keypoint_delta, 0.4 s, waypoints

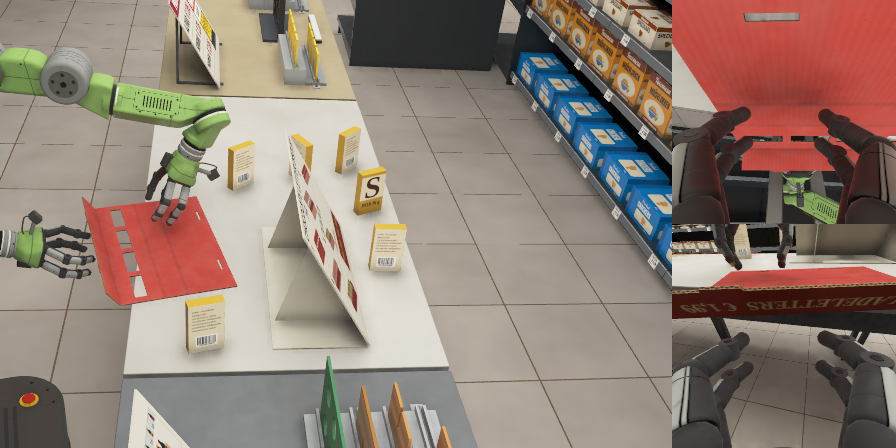R -464 1092 1453, 89 31 33, 34 0 -94, 72, tips 19 -44 147, 18 44 147, -18 44 146, -18 -44 147. L -313 1021 1557, -43 89 -16, 34 0 -94, 72, tips 18 44 146, 18 -44 147, -18 -44 146, -18 44 147. Base. Camera 1864, 5 55 83, 100 -9 0

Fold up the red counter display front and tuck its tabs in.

R501502500498501505501501497t500501500i500500500m500500500r500500500 L499501500500498495497498503t500500500i500500500m500500500r500500500 B500500500
